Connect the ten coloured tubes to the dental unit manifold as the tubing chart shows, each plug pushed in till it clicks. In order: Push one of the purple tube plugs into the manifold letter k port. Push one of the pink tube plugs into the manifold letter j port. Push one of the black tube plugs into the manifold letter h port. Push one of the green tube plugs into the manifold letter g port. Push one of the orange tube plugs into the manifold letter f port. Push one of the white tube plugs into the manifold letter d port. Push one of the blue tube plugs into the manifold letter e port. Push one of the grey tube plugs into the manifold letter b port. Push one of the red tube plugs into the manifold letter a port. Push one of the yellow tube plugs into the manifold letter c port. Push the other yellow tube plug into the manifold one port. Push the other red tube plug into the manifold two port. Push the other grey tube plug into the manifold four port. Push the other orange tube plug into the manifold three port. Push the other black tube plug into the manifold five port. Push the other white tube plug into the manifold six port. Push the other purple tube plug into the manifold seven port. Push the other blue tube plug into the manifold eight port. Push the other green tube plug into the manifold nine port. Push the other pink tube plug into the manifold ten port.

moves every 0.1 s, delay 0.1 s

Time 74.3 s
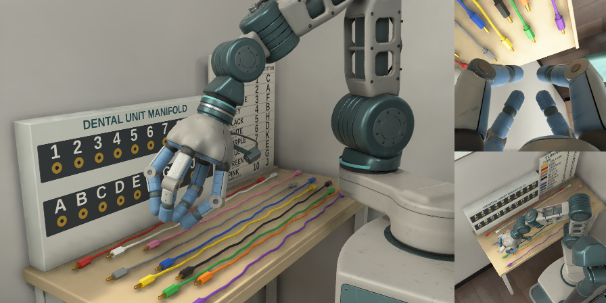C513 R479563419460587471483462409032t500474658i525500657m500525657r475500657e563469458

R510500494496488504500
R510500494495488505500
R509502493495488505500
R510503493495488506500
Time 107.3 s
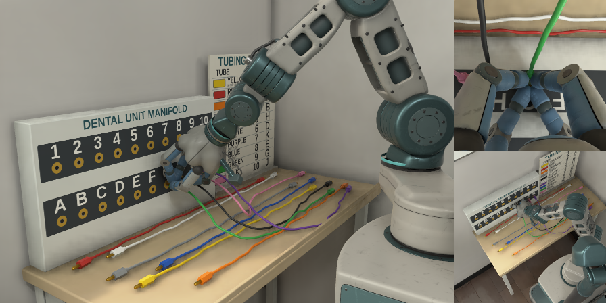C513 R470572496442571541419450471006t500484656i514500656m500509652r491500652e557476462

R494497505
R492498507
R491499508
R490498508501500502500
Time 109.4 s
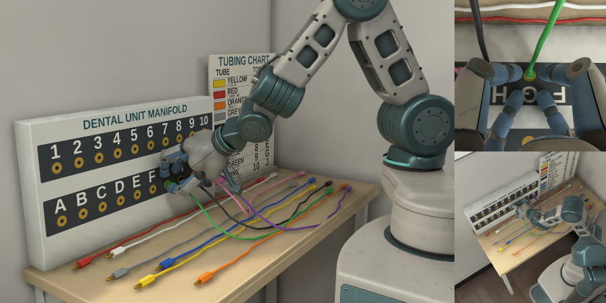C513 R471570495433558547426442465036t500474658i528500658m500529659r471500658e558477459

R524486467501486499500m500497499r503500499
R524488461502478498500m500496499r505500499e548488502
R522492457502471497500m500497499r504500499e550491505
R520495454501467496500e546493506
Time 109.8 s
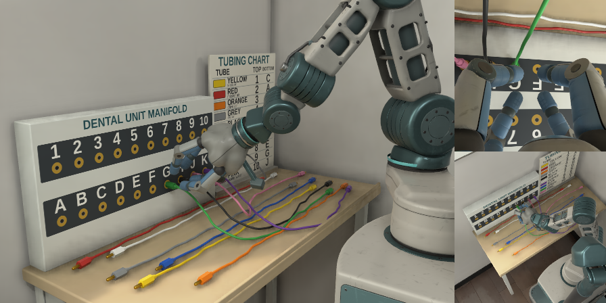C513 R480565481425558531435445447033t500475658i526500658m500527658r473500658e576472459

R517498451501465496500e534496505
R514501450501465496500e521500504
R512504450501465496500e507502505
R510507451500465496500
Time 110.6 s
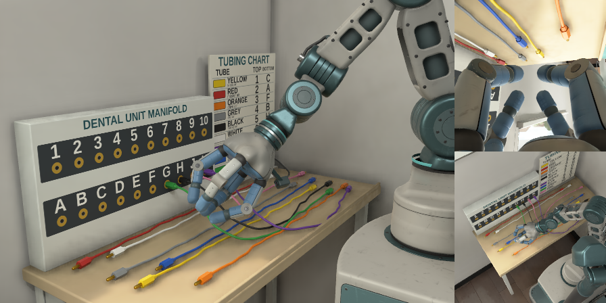C513 R491573437441568457508452413032t500475658i526500658m500526658r474500657e573474466

R502530479499474495500
R500523490500482496500
R500513496500490498500
R500505499
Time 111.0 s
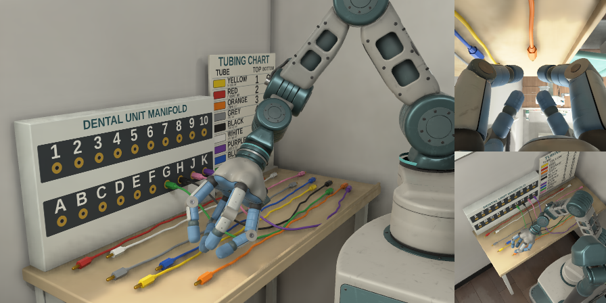C513 R492582431458571443528450418032t500475658i526500658m500526658r474500657e558481471

hold
hold
hold
R498509497
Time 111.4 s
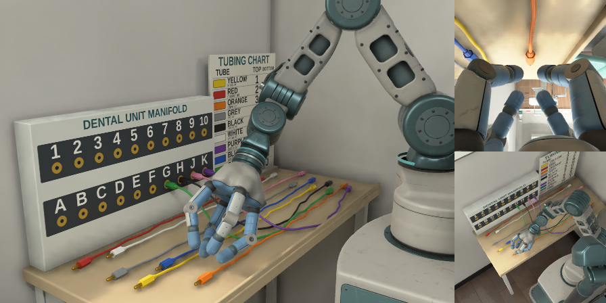C513 R492583431459571442529450418032t500475658i526500658m500526658r474500657e558481471

R497517494500501500500
R496518493
R497514495t500506500i494500500m500495500r505500500e491509498
R499510498
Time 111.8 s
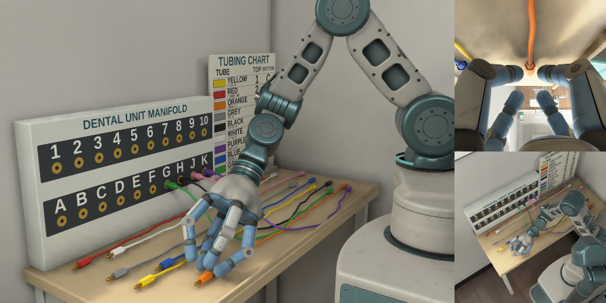C513 R490590429459571442529450418030t500476658i525500658m500525658r475500657e553485471

R499506499t500506500i494500500m500495500r505500500
R499503499i495500500m500495500r505500500
R500503499t500509496i487500494m500487494r513500494
Rt500516492i476500487m500477488r523500488
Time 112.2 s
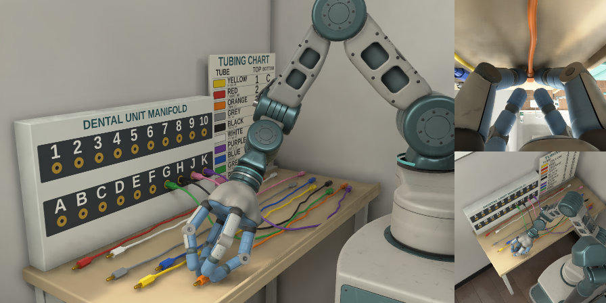C513 R490591429459571443529450418016t500482658i519500658m500517657r483500656e551486471

R500503500t500518490i473500484m500477486r523500486
Rt500514493i478500488m500487493r512500493
R500501500t500515492i477500487m500486492r513500492
R500499500t500521487i468500478m500477484r522500484
R500495500500501500500t500522487i467500477m500476483r524500483
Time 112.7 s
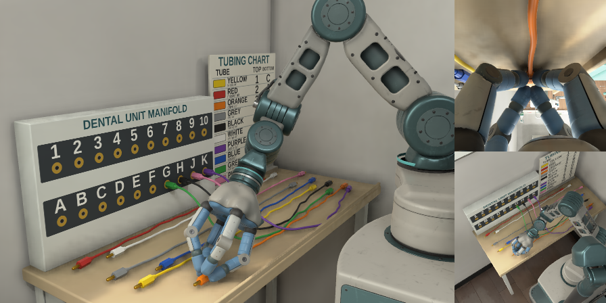C513 R490592429459571443529450418006t500484656i517500657m500509653r491500653e551486471

R500490499500504500500t500522487i466500477
R500485500500509500500m500477483
R499476505500518500500
R498467510500526500500
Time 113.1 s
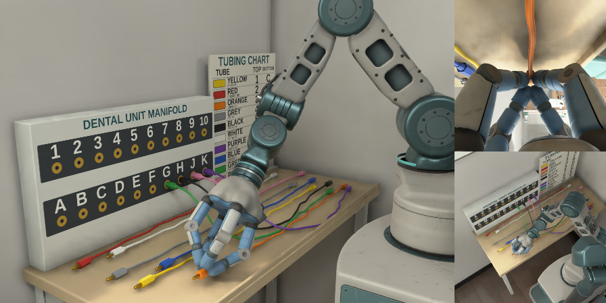C513 R490587429454571447520450416004t500486656i516500657m500509653r492500653e559480468

R496463518500531500500
R492464526500534500500
R488470533501535500500
R485475537501536500500
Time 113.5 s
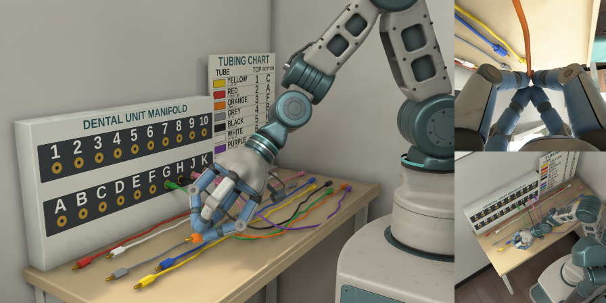C513 R487572438435571472481450416004t500486656i516500657m500509653r492500653e578472460

R483481541500536500500e513498488
R482486543500536500500e498501490
R482493544501536500500e481502493
R480498543501536500500e468504494
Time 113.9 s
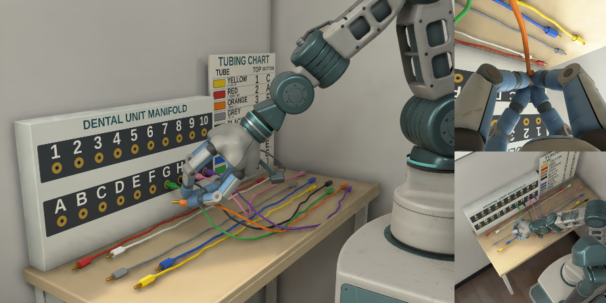C513 R480565456430571507442450436004t500486655i516500657m500509653r492500653e578471457

R478504543501534500500e461509492
R479508542501529500500
R480513539501521500500
R481516534501512500500
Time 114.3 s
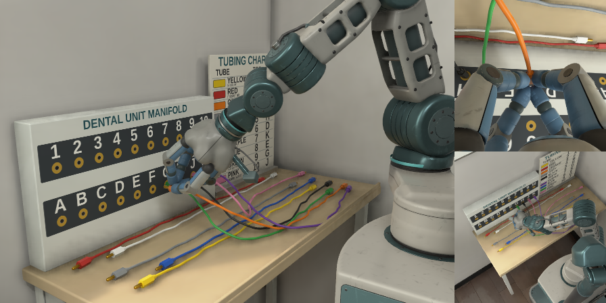C513 R472567475440571537420450467004t500486655i516500657m500509653r492500653e563475455

R486515525501506500500
R492511515
R496506506
hold
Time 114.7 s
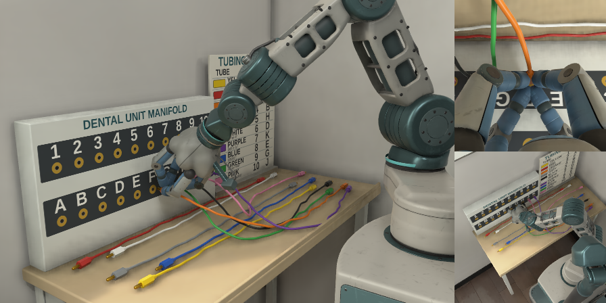C513 R467572484443571542418450473004t500486655i516500657m500509653r492500653e556478456

R500501501
hold
hold
hold
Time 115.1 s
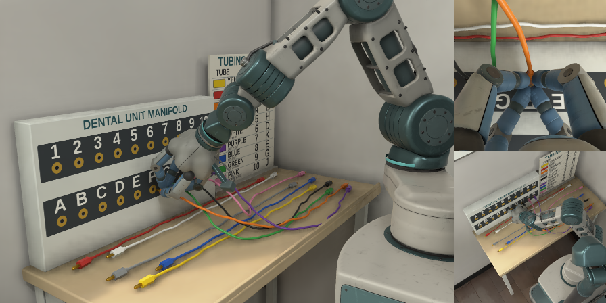C513 R467572484443571542418450473004t500486655i516500657m500509653r492500653e556478456

R497501502
R494501504
R494501505
R496500503
R496500503
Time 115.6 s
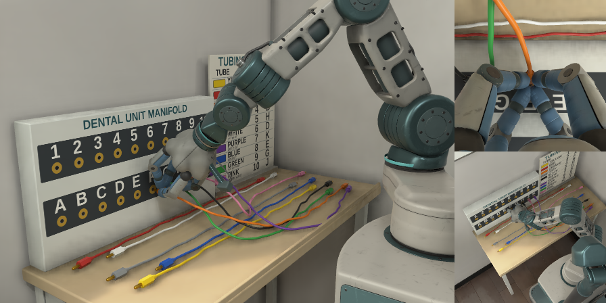C513 R465573486443571542418450473004t500486655i516500657m500509653r492500653e554479457

R495500503
R495499504
R495498504
R494498505
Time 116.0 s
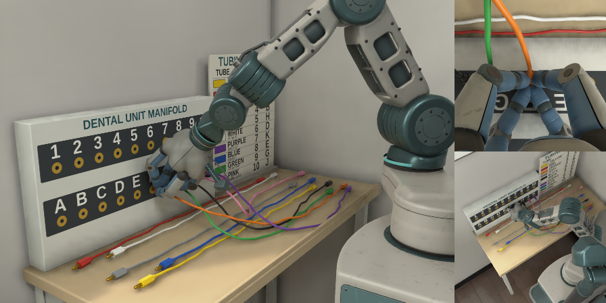C513 R464572487443571542418450473004t500486655i516500657m500509653r492500653e553479458

R492498506
R491498507
R490498508501500502500
R492500508505500507500
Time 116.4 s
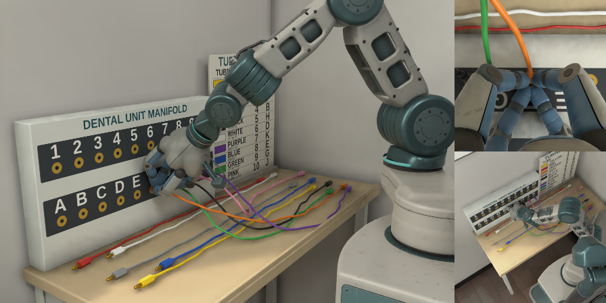C513 R462572488443571541418451473004t500486655i516500657m500509653r492500653e552480459

R495501505508500512500
R496500504507500510500
hold
hold
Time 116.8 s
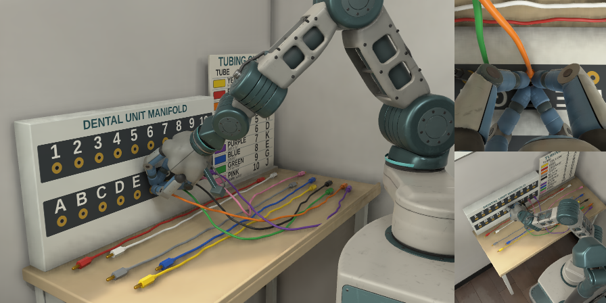C513 R461572489437562546423445468004t500486656i515500656m500509653r492500653e551481456

R497499503i468500477r523500483
R498500501t500514492i477500485m500485490r515500490
R500500500t500500499i495500496m500502500r497500500
R501500499501500502500t500490501i509500501m500515504r485500504
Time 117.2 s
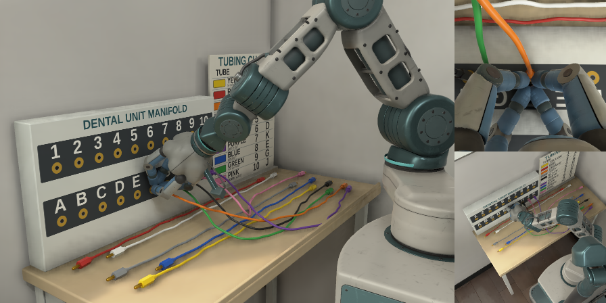C513 R462572489436561547423444468005t500485656i515500656m500509653r491500653e551481456

R502500498t500489502i511500502m500515505r484500505
R505500497t500489502i511500502m500514504r487500504
R507495495t500493501m500511503r489500503
R510490489499500499500t500504500i496500500m500500502r500500502
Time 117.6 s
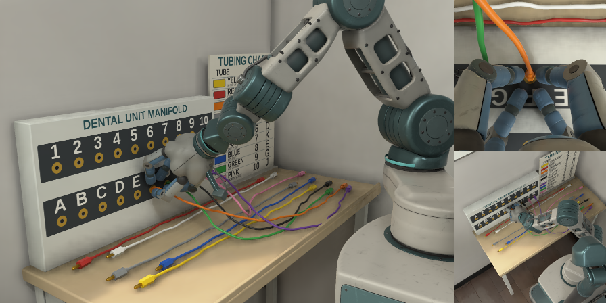C513 R463571487435560547424444468030t500473658i526500658m500522657r477500657e553481455

R508483472498500498500t500505500
R499481458498500496500t500505500m500495500r505500500
R477494453497500494500t500505500i495500500m500494500r506500500e485504484
R459513456495500493500t500505500i495500500m500494500r506500500e462517482
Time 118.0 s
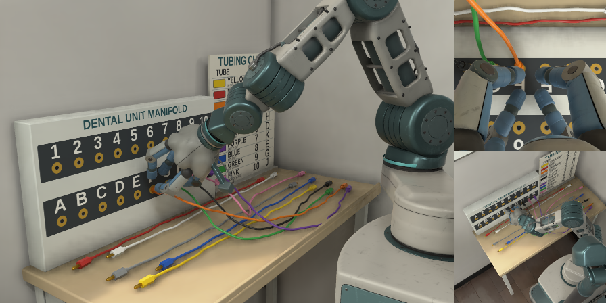C513 R464565475438564545422446469024t500478658i521500657m500521658r479500658e554479450

R458533467495500492500t500505500i495500500m500494500r506500500e453524484
R467542479495500493500t500505500i495500500m500494500r506500500
R482537490496500496500t500505500i495500500m500494500r506500500
R493525497498500498500t500505500i495500500m500494500r506500500
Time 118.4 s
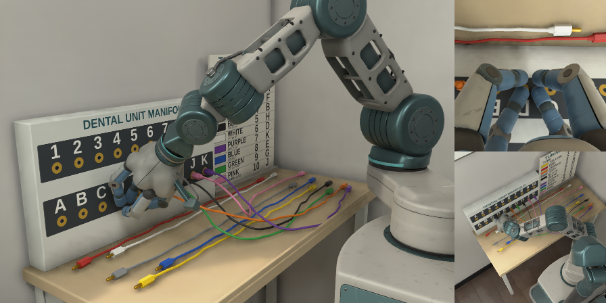C513 R449579463445573541416452473010t500485658i515500658m500514658r486500658e536488445

R499512499499499499500t500505500i495500500m500493499r506500499
R500504500t500506500i494500500r507500499
Rt500506499i494500499
Rt500503498i496500498m500494497r506500497
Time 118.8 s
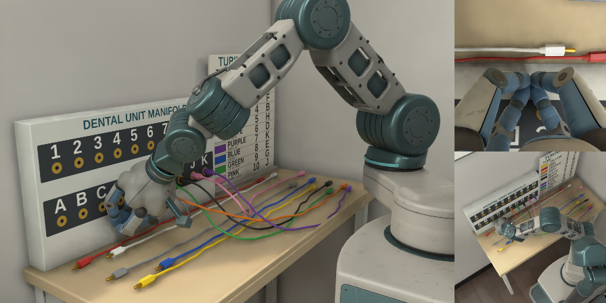C513 R448584462446574539416453473003t500489659i512500659m500511659r489500659e535489445

Rt500506497i492500496m500489495r510500495
R500505500
R500513501i492500496
R500518501499501500500
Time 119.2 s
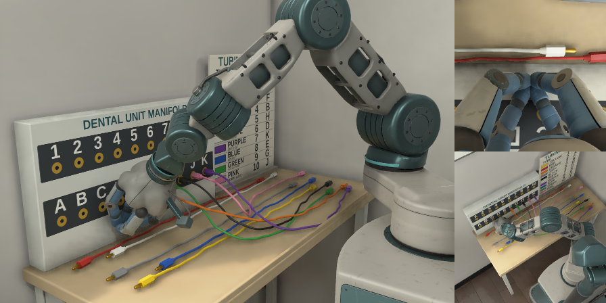C513 R448585462446574539416453473002t500489659i511500659m500510659r489500659e534491445

R500518500m500491495r509500495
R500513500500500500500
R500508500
R501505500t500505497r508500496
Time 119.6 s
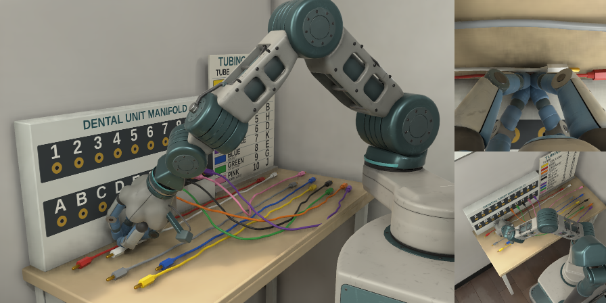C513 R448591462446574539416453474002t500489659i511500658m500510659r489500659e531493444

R503505499
R507504496i494500497m500492496
R511504492
R511502491t500505498i495500497
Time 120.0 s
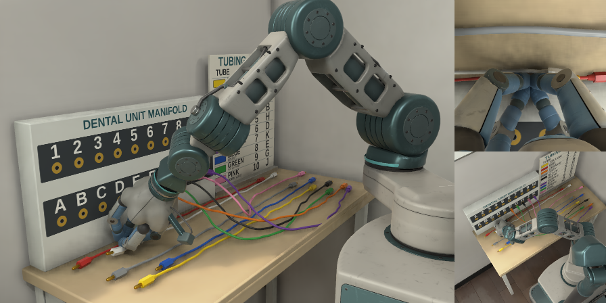C513 R449592461446575539416452474002t500489658i510500658m500511659r489500659e532493443

R508501493t500509495i489500493m500485492r514500492
R505499496t500507496i491500494m500488493r511500493
R502493499t500498498i501500497m500499496r500500496
R501490500t500488500i512500500m500512499r488500499
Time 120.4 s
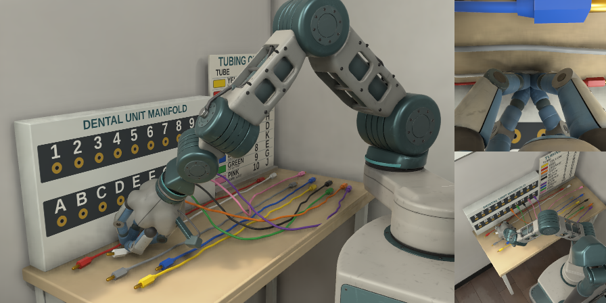C513 R452592459446575539416453474002t500490658i511500657m500510659r489500658e534491442

R500492501t500486500i515500500m500515499r485500499
R501495500500497500500i512500501
R501494499500493500500r494500500
R502493499500486500500t500498500
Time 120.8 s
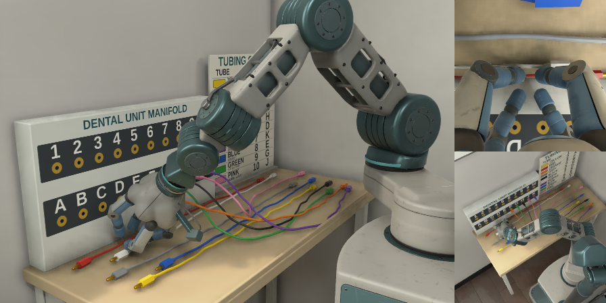C513 R452589459445575537417453471029t500476657i524500657m500524657r476500657e537489444

R502491500499477501500
R503492500499470501500
R503492500499467501500e523490533
R502492499498465501500
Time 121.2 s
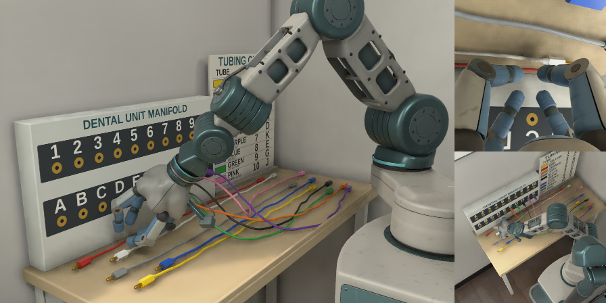C513 R453585458435574516432452445032t500475657i526500657m500525657r475500657e545484454

R501490499498465501500
R501491498498464501500
R500492496499464501500
R498494496499464502500
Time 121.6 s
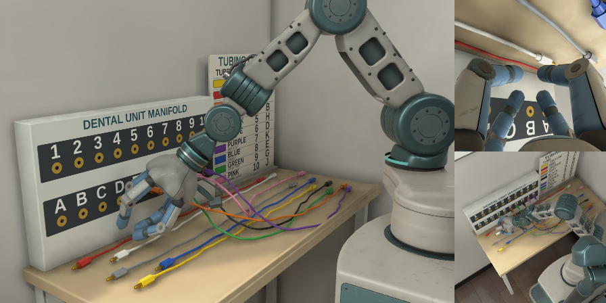C513 R454582456435574482467451420032t500474657i526500657m500526657r475500657e547484468

R496498496498464502500
R496503497498465502500
R496506500499468502500
R496506501499474502500
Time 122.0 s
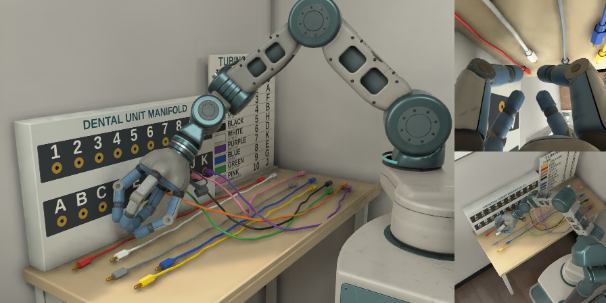C513 R453581454449572452510450414032t500474657i526500657m500526657r475500657e538493480

R497505501499482501500
R499503501500489500500
hold
hold
